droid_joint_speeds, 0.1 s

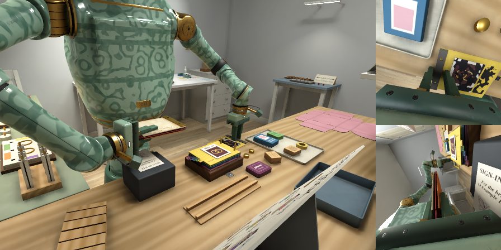R joints 80 42 -132 98 -138 -61 -48, 317 -63 957, -22 98 -3, 0 -4 -100, 12. L joints -5 58 -19 114 77 -96 63, 300 380 814, -1 1 -100, 7 -100 -1, 27. Torso joints 390. Base. Camera 834 -365 1212, -71 60 -36, 64 77 3

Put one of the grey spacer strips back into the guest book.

[0.00, 0.00, 0.00, 0.00, 0.00, 0.00, 0.00, 1.00, 0.00, 0.00, 0.00, 0.00, 0.00, 0.00, 0.00, 1.00, 0.000, 0.000, 0.000, 0.00]
